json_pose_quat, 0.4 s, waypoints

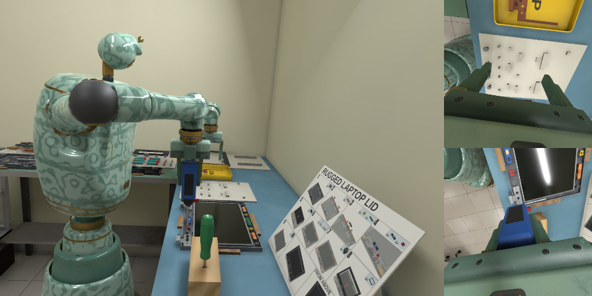R 431 -244 202, 1 0 -100, 99 12 1, 42. L 438 297 144, 0 1 -100, 100 0 0, 97. Base. Camera 550 -1070 488, -4 98 -21, 100 5 7
{"right": {"position": [0.431, -0.244, 0.202], "rotation": [0.003, 0.662, 0.749, 0.002], "gripper": 0.042}, "left": {"position": [0.438, 0.297, 0.144], "rotation": [0.004, -0.706, -0.708, -0.001], "gripper": 0.097}, "base": [0.000, 0.000, 0.000]}

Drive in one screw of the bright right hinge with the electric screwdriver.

{"right": {"position": [0.433, -0.244, 0.174], "gripper": 0.032}, "left": {"position": [0.437, 0.297, 0.143]}}
